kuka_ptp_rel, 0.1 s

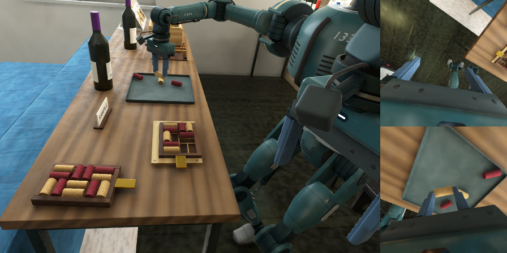R joints 95 77 -98 98 -89 87 -6, 426 -441 911, 1 0 -100, 44 -90 0, 44. L joints -32 133 34 87 125 -86 20, 467 361 1087, 0 0 -100, 0 -100 0, 110. Torso joints 351. Base. Camera 698 490 1302, -35 -75 -56, -93 37 8

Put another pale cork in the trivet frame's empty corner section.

R: PTP_REL {A1 -0.45, A2 -1.87, A3 0.46, A4 2.03, A5 -0.26, A6 -0.35, A7 6.04}
R: GRIP(40.2)
